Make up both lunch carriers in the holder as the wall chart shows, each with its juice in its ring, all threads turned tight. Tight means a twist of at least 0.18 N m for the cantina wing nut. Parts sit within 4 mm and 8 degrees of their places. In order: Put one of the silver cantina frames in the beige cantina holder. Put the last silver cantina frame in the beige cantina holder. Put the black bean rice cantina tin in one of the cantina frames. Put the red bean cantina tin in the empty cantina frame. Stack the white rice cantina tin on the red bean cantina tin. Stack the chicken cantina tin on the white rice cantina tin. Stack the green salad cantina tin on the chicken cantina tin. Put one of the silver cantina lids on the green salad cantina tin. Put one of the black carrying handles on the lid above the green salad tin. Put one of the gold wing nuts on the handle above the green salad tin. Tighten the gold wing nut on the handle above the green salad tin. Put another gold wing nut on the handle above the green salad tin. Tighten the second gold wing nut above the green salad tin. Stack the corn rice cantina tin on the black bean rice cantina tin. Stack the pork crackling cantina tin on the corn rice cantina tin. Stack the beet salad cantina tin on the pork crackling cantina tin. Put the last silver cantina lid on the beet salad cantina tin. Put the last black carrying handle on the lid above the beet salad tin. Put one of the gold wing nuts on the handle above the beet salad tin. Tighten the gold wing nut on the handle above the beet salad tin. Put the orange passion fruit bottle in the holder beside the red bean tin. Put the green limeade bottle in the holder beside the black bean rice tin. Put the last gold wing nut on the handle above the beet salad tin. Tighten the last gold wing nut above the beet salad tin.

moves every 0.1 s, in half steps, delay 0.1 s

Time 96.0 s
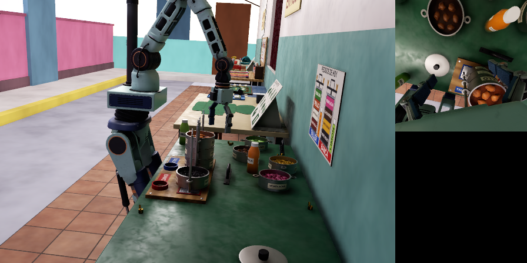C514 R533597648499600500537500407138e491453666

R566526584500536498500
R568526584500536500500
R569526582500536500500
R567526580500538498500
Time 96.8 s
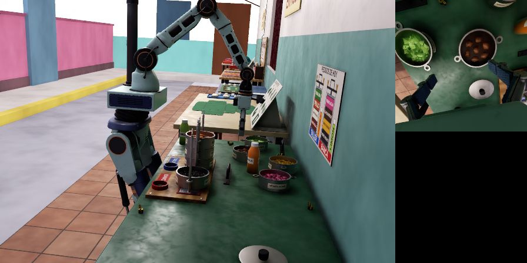C514 R563608684499600500481500402138e511470691

R569526582499536498500
R567526580499536498500
R559524572500532498500
R549520561500526498500
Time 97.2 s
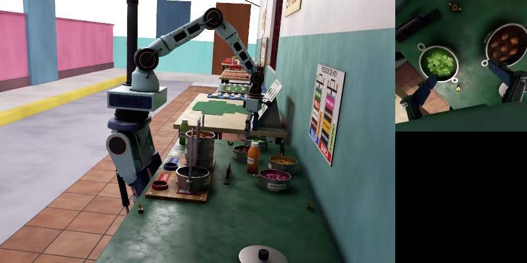C514 R577614702499600500455499411138e517482704

R535514541500518498500
R521508525500510498500
R510502511
hold
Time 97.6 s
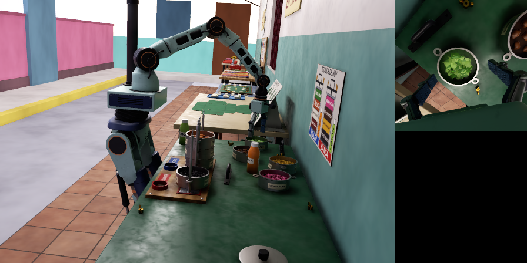C514 R584616710500600500445499417138e519488709

R500500500502500500500
hold
hold
hold
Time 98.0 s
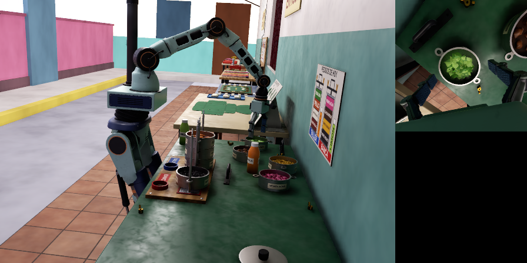C514 R584616710500600500445500417138e519488708

hold
R501516502
R503534507
R503542507
R501538502
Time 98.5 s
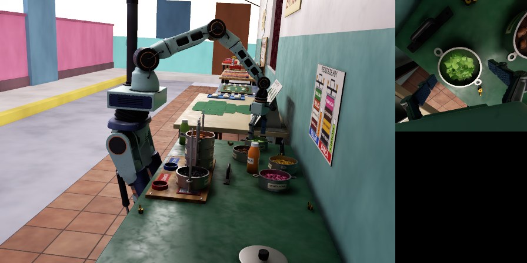C514 R584621711499600500445500417138e521492709

R500530500
R500522500
hold
R500502500
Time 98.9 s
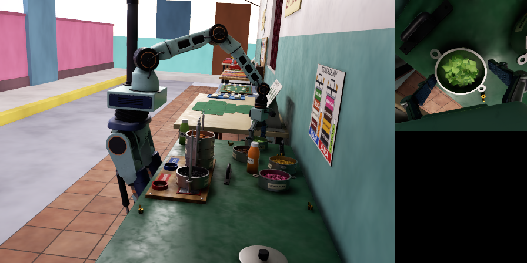C514 R585627711499600500445500417138e522496709

R500500500500502498460
R500500500500502500460
R498500500500500500460
R500500500500500500460
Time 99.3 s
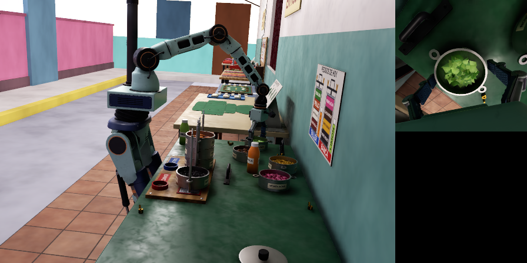C514 R585627711500600500444500417124e522495709

R498500500500500500460
R500500500500500500490
R500502500500500500490
R500502500500500500490
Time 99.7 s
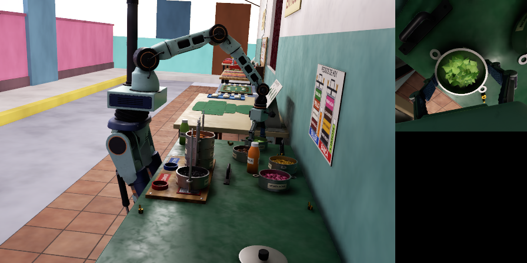C514 R584627711500600500444500417121e522495709

hold
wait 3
R500476500
R499450498500498500500
R491426487500494500500
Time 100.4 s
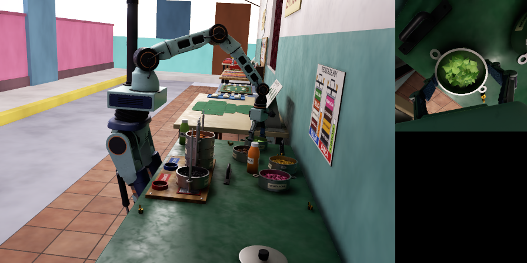C514 R584624711500600500444500417121e521492709

R476420472500488500500
R462426452500478500500
R450434435500472500500
R443440429500470502500
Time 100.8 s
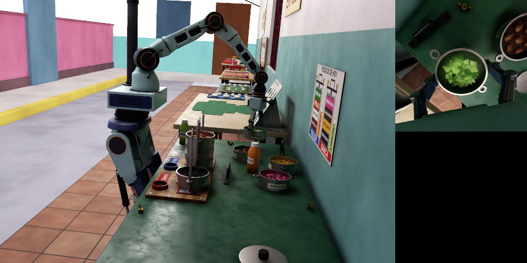C514 R578609703501600500455500411121e513475702

R441440428500470502500
R442440431500468502500
R443440429500468502500
R443440427500468502500
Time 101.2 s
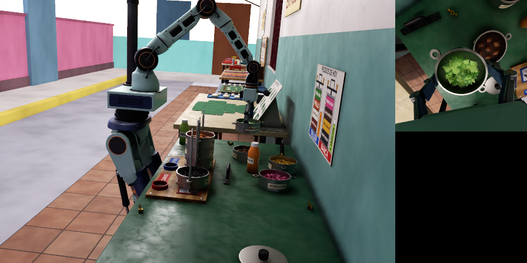C514 R565596688501600500478500403121e503461691

R441442428500470502500
R441442428500470502500
R443442429500470502500
R445440429500470502500
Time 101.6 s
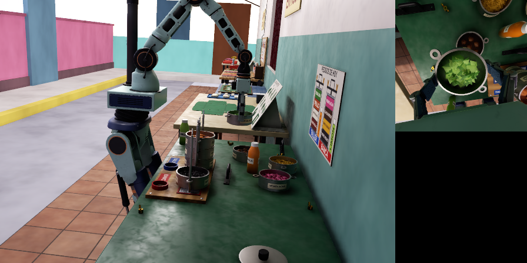C514 R552584672501600500501500400121e489450681

R443440429500468502500
R443442429500470502500
R443444429500470500500
R443446429500468500500
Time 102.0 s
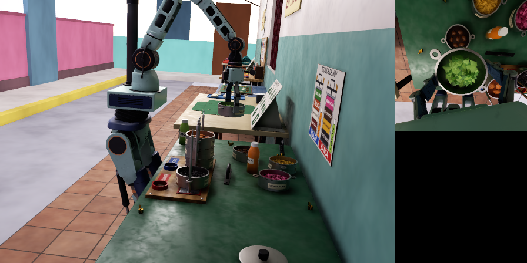C514 R538570655501600500528500404121e474443675

R439450426500468502500
R437464421500468502500
R435480419500466502500
R435492419500464500500
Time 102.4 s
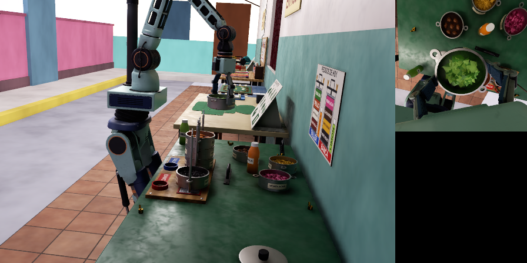C514 R526562640500600501548500412121e464440673

R435496419500464500500
R439498426498468501500
R451498439498474501500
R468498460498482500500
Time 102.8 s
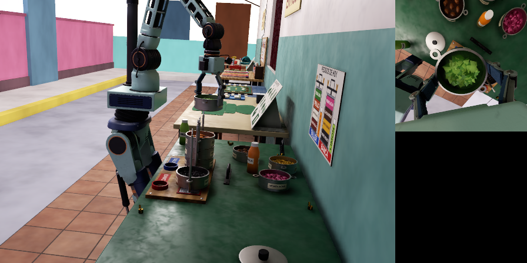C514 R512562623500600501569500427121e460439670

R481498475500488500500
R490498489
hold
hold
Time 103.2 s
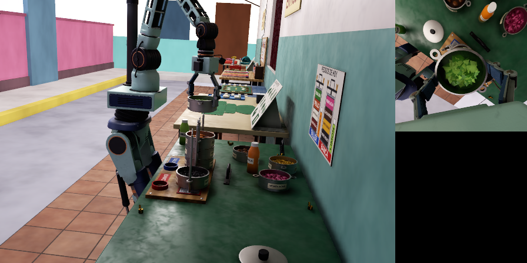C514 R509562619500600501574500433121e460439669

hold
hold
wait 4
R502510500
R501526502
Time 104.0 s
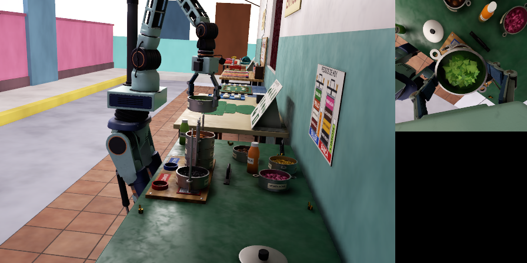C514 R509562619500600501574500433121e461440668

R501542502
R500550502
R500548502
R500540500
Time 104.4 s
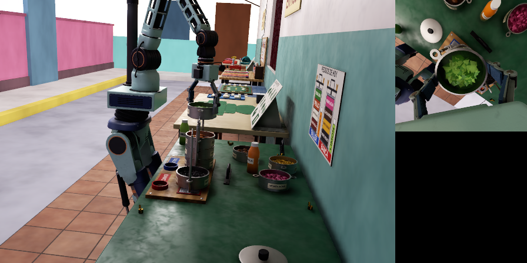C514 R509572619500600501574501433121e467442664

R500530500
R498524501
hold
R500502500
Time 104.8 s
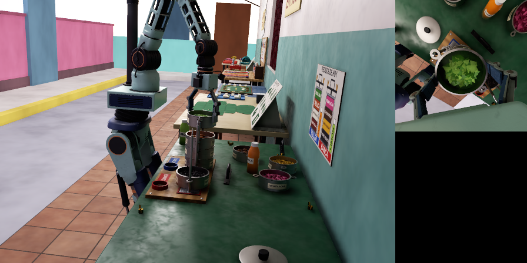C514 R509579619500600501574501433121e470444662

hold
hold
R500496500
hold
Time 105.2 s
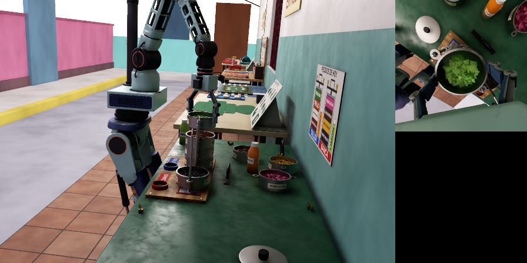C514 R509579619500600501574500433121e470444662

hold
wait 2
R500498500498498500500
R500504500
R498508500500500500500
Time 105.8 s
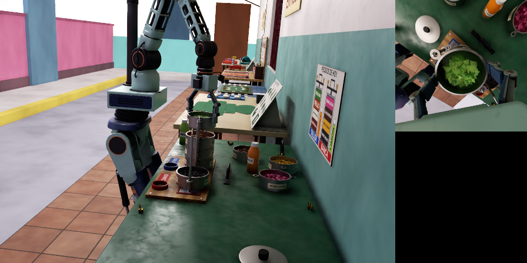C514 R509580619500600500574500433121e470444662

R498512500
R500510500
R500506500
hold
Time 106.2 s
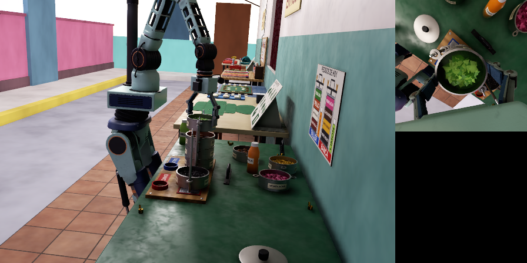C514 R509582619500600500574500433121e471445660

hold
hold
R500510502e515506499
R500524502
R500526500
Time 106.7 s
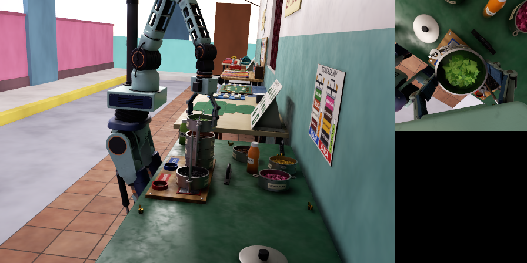C514 R509584619500600500574500433121e474446660

R498518500
R498514500
R500512502
hold
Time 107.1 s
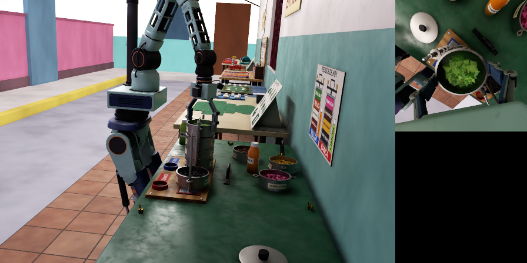C514 R509589619500600500574500433121e476447657

hold
hold
R500502500500500500517
hold
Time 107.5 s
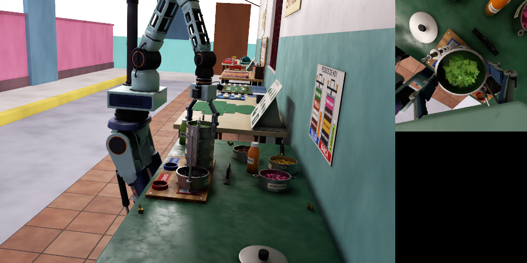C514 R509589619501600500574499433122e476447658

hold
hold
hold
hold
R500476500
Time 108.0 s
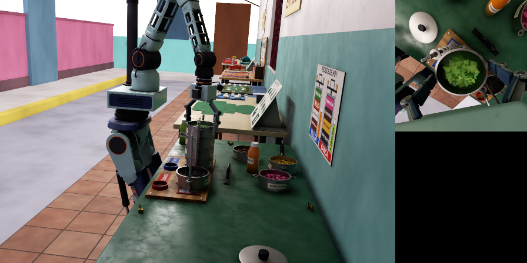C514 R509589619500600500574500433138e477447657

R500448498
R500428500
R501420502
R507422512501502502500
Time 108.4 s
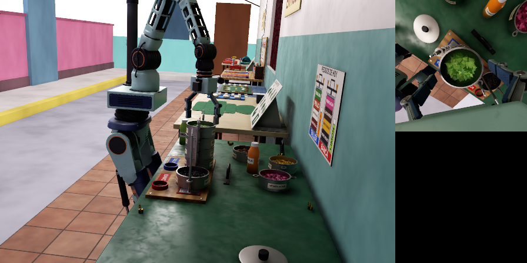C514 R509577619501600500574499433138e467442664

R518432529
R534454557500506500500
R543480580500508500460
R538514589501508502460
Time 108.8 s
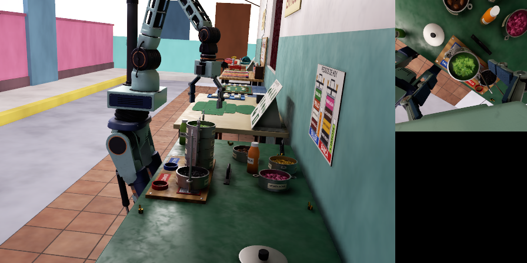C514 R515565631500600499571499430138e461439672

R529542585502508500460
R517566576500508500460
R505578565500506500460
R498586559502506499460
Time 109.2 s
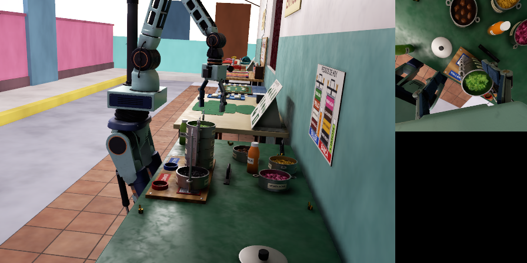C514 R519575646499600499568500426099e469441673

R494588558502506499463
R487588554
R484586552500504498500
R480588551500506498500
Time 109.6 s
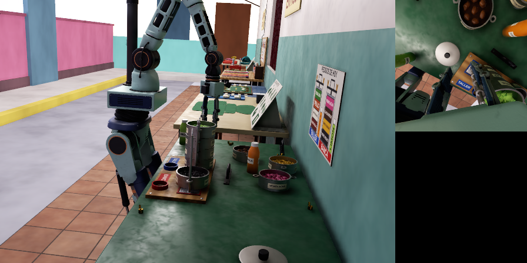C514 R518595658500600500565500424055e484447672

R478586548
R481576545500504500500
R485560536
R488544524
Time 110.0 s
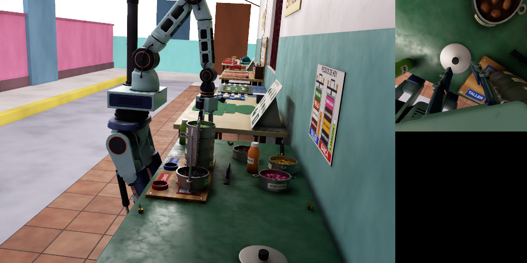C514 R514613668500600500562500422055e499458673

R492526515500502498500
hold
R500502502
hold
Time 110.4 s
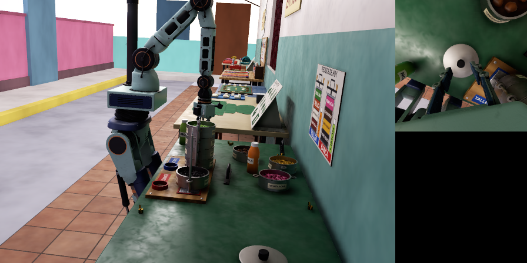C514 R512618671500600500561499421055e503461673

hold
hold
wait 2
R502516500
R502532500
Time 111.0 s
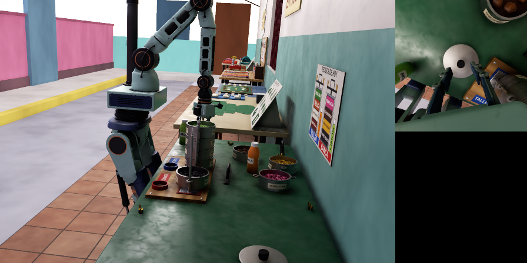C514 R513619671501600500561499421055e504462673

R501536502
R501532502
R500524502
R500518500
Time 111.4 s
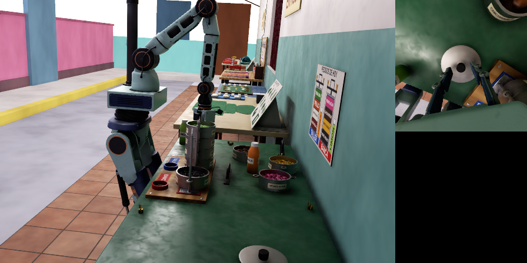C514 R513626671500600500561500421055e510468672

hold
R500502500
hold
R500500500500500500460
R500500500502500500460
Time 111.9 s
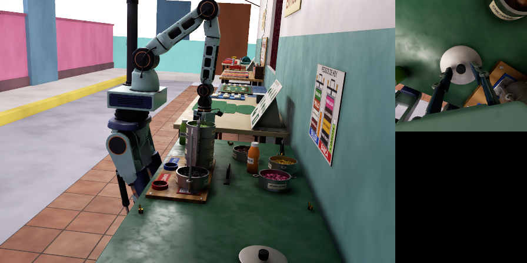C514 R513627671500600500561500421054e511469671

R500500500500500500460
R500500500500500500460
R500500500500500502467
hold
